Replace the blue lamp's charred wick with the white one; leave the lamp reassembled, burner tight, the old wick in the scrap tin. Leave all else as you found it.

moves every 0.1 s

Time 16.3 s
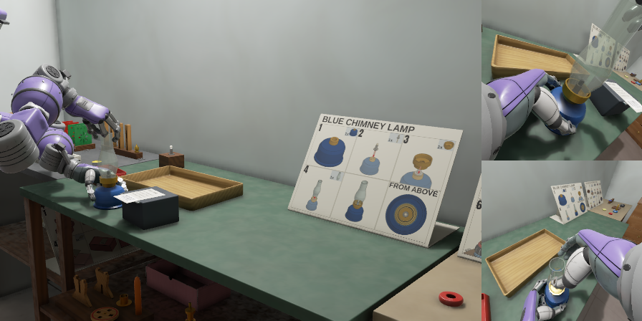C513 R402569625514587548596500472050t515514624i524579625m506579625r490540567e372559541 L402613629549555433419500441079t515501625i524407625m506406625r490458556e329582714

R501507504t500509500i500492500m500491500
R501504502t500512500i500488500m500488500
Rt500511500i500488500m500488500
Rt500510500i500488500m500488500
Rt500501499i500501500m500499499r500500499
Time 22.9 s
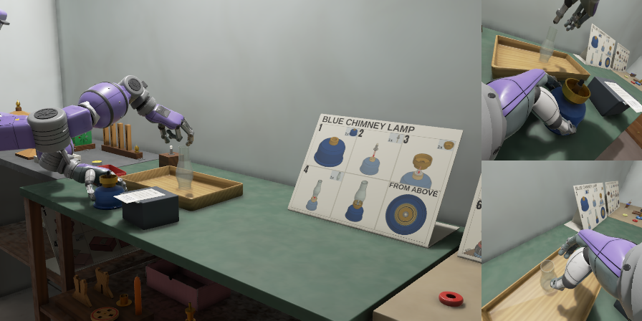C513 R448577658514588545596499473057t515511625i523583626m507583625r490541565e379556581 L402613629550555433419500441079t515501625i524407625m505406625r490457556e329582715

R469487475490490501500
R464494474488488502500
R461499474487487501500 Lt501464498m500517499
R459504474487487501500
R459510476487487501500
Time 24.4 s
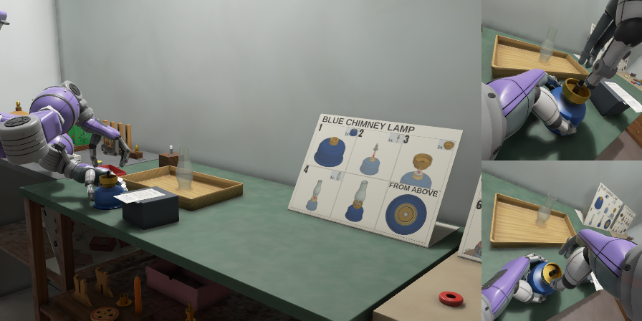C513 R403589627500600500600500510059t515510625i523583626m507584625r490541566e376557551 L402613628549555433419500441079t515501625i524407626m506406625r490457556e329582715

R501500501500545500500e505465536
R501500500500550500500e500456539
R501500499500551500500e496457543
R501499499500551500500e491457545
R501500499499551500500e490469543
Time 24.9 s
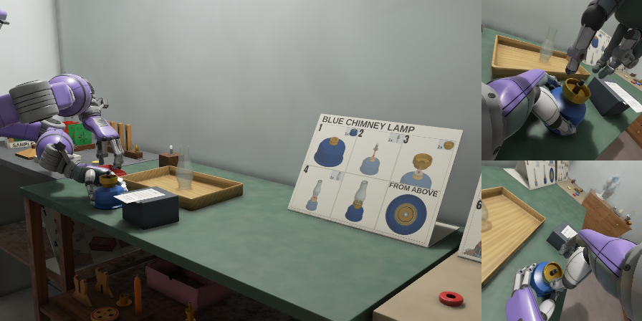C513 R403589627499600500569501428059t515510625i523583626m507584625r490541566e375536572 L402613629549555433419500441079t515501625i524407626m506406625r490457556e329582714

R501498499500551499500e494488538
R500499499500552500500e494494534
R500501499500550500500e493494533
R500500499500551500500e491493530
R499500499500551500500e493497527
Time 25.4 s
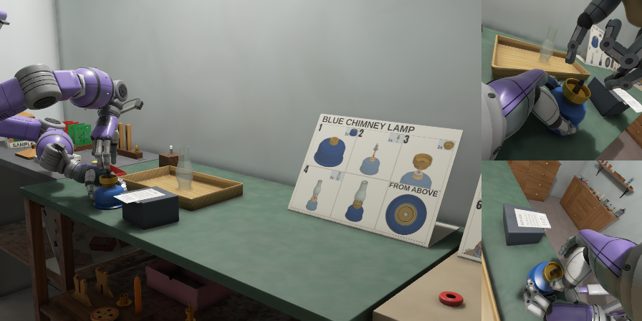C513 R403589627500600500480500402059t515510625i523583626m507584625r490541566e371530590 L402613629549555433419500441079t515501625i524407626m506406625r490457556e329582715

R499500499500550500500e494500520
R499500500500550500500e497504512
R499500500501550500500
R499500500501550500500e511513481
R499501499501552500500e516516465
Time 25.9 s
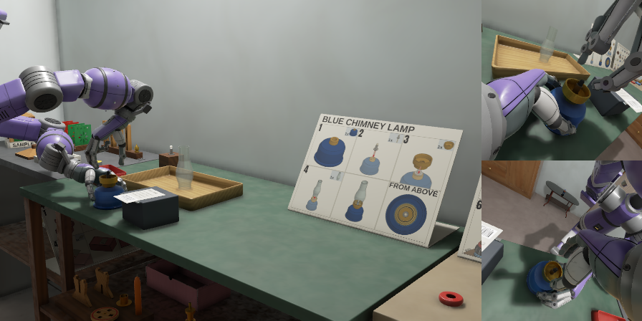C513 R403588627501600500408501460059t515510625i523583626m507584625r490541566e371533592 L402613629549555433419500441079t515501625i524407626m506406625r490457556e329582715

R499500499500546501500e512512462
R499500499500538501500
R499500501501525500500
R499500501501511500500
R500500500
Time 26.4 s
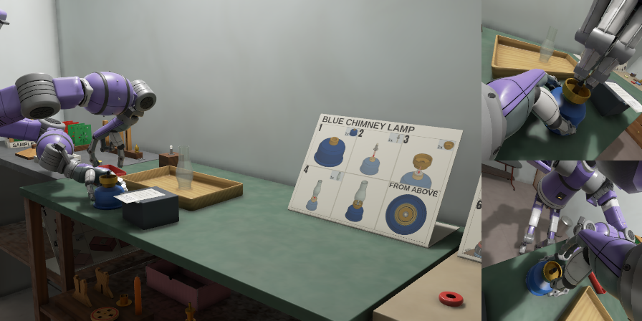C513 R403588627500600500402500518059t515510625i523583626m507584625r490541566e375535578 L402613629549555433419500441079t515501625i524407626m506406625r490457556e329582715

R500500500500500500500
hold
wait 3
R500503500
R500506500
R500511499
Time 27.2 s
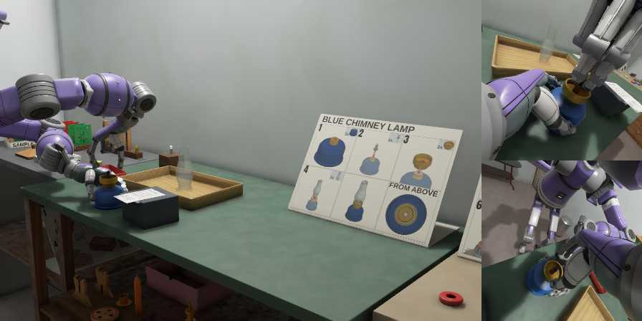C513 R403590627500600500402500518059t515510625i523583626m507584625r490541566e375536578 L402613629549555433419500441079t515501625i524407626m506406625r490457556e329582715

R499515500
R499517500
R500516500
R500513500
R499509500
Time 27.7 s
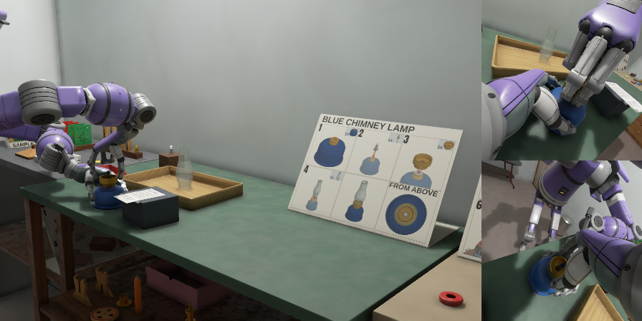C513 R402598627500600500402500518059t515510625i523583626m507584625r490541566e376539577 L402613629549555433419500441079t515501625i524407626m506406625r490457556e329582715

R500505500
R500503500
hold
R500501500
Rt500504500i500498500m500497500
Rt500509500i500492500m500492500
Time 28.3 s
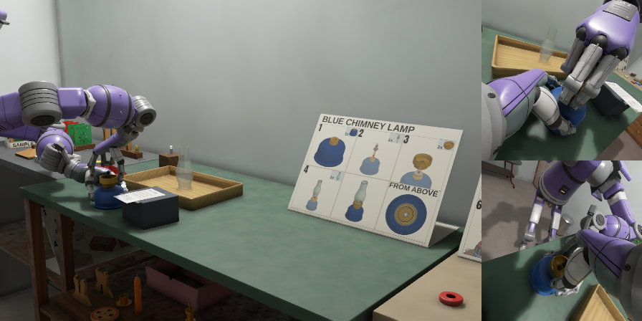C513 R402600627500600500402500518056t515512625i523582626m507582625r490541566e376540577 L402613629549555433419500441079t515501625i524407626m506406625r490457556e329582715

Rt500512500i500488500m500488500
Rt500507500i500492500m500492500
Rt501508498i500500499m500499499
Rt502522495i499495498m499494497r500500497
Rt503534490i499488497m499487495
Ri499486498r500500497
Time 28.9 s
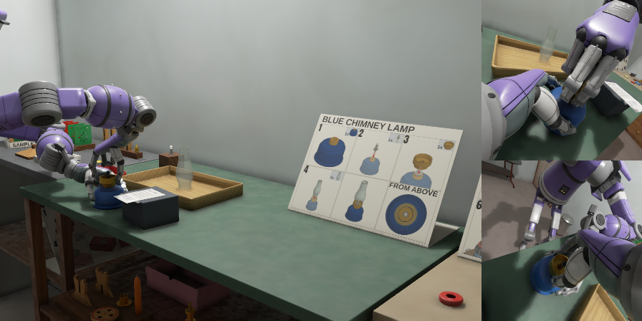C513 R403600626500600500402500518045t515517624i523577625m506577625r490541563e376540577 L402613629549555433419500441079t515501625i524407626m506407625r490457556e329582715

R499499501500499500500t502534490i499483497m500482495r500500497
R499499501500494500500
R499499500500488500500r500500497
R500499500500484500500r500501497
R500499500500482500500
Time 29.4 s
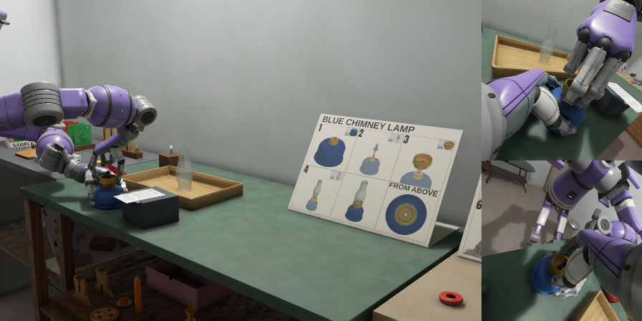C513 R402600626500600500400500503044t515517624i524575625m506576625r490541559e376541580 L402613629549555433419500441079t515501625i524407626m506407626r490457556e329582715

R500499500500479500500
R500499500500476500500t501527494i498488498m500487497r500500499
R500499501500472500500t500509499i499496499m500496499
R500499501499465500500t500499500i500501500m500501500r500500501
R501500500499457500500r500500501e494493518
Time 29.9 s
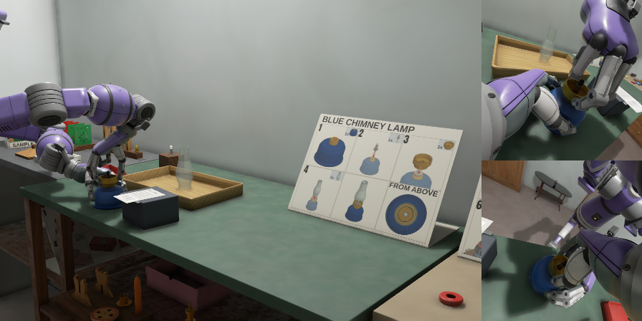C513 R403599627500600501407500462046t515516625i524576625m506577625r490541557e375542589 L402613629550555433419500441079t515501625i524407625m506407626r490457556e329582715

R501499500500450500500
R501499501500448500500t499504500r500499508
R501500501500446500500t500510499i499496500m500496500r500499507
R501500501500446500500t500517497i499493499m500492498r500500502e494478491
R500500501500447500500t501521496i499490499m500490498r500500497
